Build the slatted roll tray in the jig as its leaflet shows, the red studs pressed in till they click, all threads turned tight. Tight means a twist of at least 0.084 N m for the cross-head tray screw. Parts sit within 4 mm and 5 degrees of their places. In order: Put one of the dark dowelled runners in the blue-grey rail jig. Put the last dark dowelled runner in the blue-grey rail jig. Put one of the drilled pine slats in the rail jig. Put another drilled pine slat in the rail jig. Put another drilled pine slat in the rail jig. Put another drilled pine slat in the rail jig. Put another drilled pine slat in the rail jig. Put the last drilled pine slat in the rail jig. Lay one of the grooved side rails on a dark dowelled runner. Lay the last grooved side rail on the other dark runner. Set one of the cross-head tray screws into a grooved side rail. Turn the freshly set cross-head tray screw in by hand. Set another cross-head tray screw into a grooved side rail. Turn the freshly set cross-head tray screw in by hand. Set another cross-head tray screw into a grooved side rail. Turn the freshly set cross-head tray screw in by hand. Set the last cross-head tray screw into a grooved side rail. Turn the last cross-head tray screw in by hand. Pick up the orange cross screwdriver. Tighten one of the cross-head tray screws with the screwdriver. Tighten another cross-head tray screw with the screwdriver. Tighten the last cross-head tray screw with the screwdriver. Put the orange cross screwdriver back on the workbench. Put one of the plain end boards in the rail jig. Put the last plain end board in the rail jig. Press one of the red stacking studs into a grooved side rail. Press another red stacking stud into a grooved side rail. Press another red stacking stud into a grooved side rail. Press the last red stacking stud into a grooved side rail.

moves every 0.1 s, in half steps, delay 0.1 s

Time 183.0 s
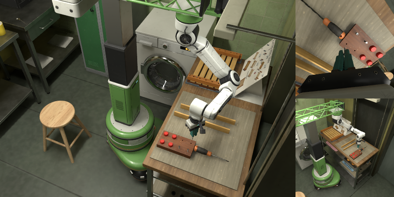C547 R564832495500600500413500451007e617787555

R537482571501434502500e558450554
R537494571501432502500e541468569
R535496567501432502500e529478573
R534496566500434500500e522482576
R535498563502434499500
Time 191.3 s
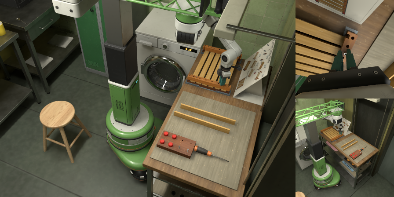C547 R624844606500600500523500403015e588742667

R500500500500388500500
R500500500501388502500
R500500500501388502500e453562491
R500500500502388499500
R500500500502390499500
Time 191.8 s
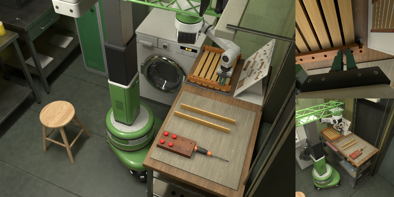C547 R624844606500600500595500470015e575757667

R500500500500390500500
R500500500500388500500
R499500498500388500500
R500500500500388500500
R500498500501388502500e460570456
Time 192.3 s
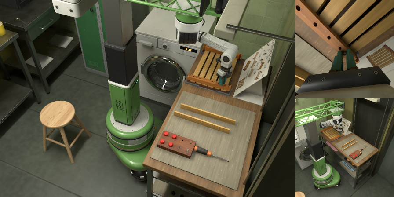C547 R624844606500600499576500565015e563773661

R500498500501388502500
R499500498500390500500
R500500500502390499500
R500500500500388500500
R500500500501388502500e484536461
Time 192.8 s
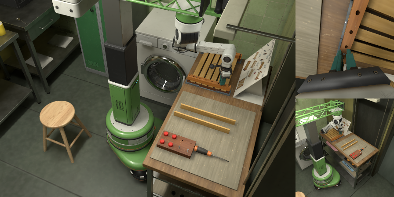C547 R624843606500600500484500599015e553791648

R500500500501388502500e498510489
R500500500501390502500e504498502
R499500498500388500500e501500502
R500498500500388500500e498500501
R500500500500388500500e497500499
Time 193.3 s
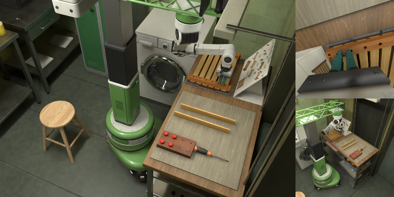C547 R624844606500600500407500538015e551795643

R500500500500388500500e499500498
R500500500500388500500e495508491
R500498500500396500500
R499498498500434500500
R499500498500474500500e496508489
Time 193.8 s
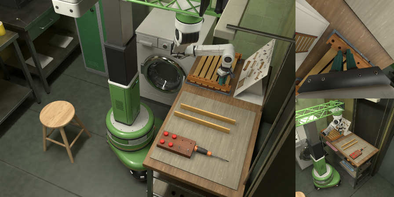C547 R624843606500600499416499445015e550798640

hold
R500500500500500500492
hold
hold
hold
hold
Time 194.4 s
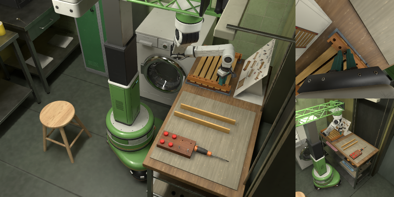C547 R624843606500600499419500441014e549799639

hold
hold
hold
R501500502502546499497
R501500502502592499500
R500500500500610500500
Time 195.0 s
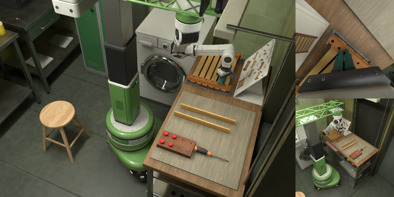C547 R624844606500600500408500460008e550797641

R498500501500612500500
R498500501500614500500
R498500501500614500500
R500500500502612499500e545430548
R498500501502612499500
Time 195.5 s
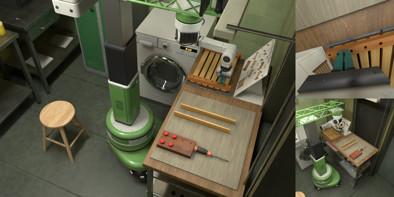C547 R624844606500600499418501557008e558781656

R498500501501612502500
R498500501501612502500
R498500501502612499500
R498500501502612499500
R498500501501614502500
